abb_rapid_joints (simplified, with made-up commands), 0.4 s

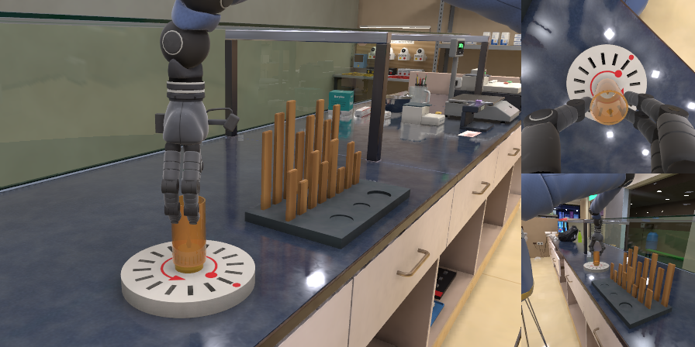R joints 114 -5 -111 90 -65 24 68, 693 257 144, -1 3 -100, -46 89 3, 49, tips 0 -37 176, 15 35 178, -15 34 178. Torso joints 614. Base. Camera 222 863 423, 46 -84 -28, -87 -49 2
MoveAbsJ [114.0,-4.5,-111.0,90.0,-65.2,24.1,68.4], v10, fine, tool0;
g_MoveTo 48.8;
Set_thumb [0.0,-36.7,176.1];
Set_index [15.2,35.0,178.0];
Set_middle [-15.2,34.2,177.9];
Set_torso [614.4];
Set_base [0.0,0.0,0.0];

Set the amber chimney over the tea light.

MoveAbsJ [113.1,-4.6,-111.4,90.1,-64.8,23.0,68.4], v40, fine, tool0;
g_MoveTo 34.2;
Set_thumb [0.0,-18.3,170.4];
Set_index [15.2,19.4,174.6];
Set_middle [-15.2,18.4,173.9];
Set_base [0.0,-0.1,0.0];
